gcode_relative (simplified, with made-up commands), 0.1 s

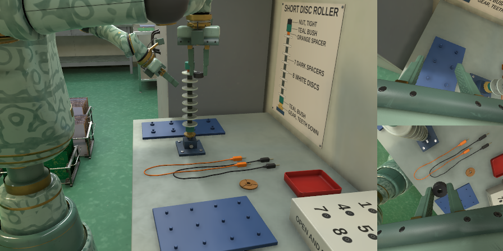R 504 -86 306, 0 -2 -100, 92 -40 1, 27. L 514 256 195, 72 2 -69, 3 -100 1, 63. Base. Camera 211 -945 501, 27 89 -37, 96 -29 0

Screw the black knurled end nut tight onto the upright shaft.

T1 G91 G1 X2.2 Y18.0 Z14.5 A0.0 B0.1 C2.2 S22.1
